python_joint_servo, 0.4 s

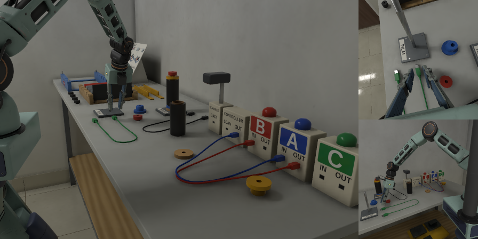R joints -43 44 17 90 13 34 -64, 311 555 918, -13 38 -92, 95 31 -1, 30. Torso joints 374. Base. Camera 330 -764 1244, 18 94 -29, 98 -19 0
arm.servo_j([-0.751, 0.771, 0.295, 1.570, 0.230, 0.595, -1.120])
arm.gripper.move(0.030)
torso.move(0.374)
base.move(0.000, 0.000, 0.000)

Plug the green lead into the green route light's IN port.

arm.servo_j([-0.743, 0.785, 0.303, 1.578, 0.233, 0.572, -1.131])
